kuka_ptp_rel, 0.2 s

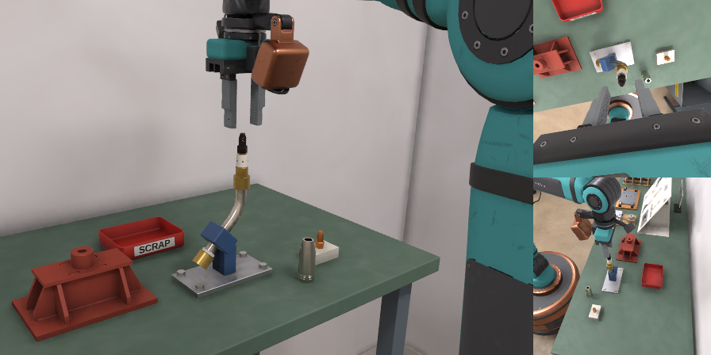R joints 11 -1 91 0 91 164, 632 -112 1063, 0 0 -100, 9 -100 0, 40. Camera -84 340 1222, 78 -55 -29, -56 -82 3

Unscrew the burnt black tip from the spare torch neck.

PTP_REL {A1 0.05, A2 -0.02, A3 1.00, A4 0.01, A5 -0.89, A6 -0.03}
GRIP(27.8)
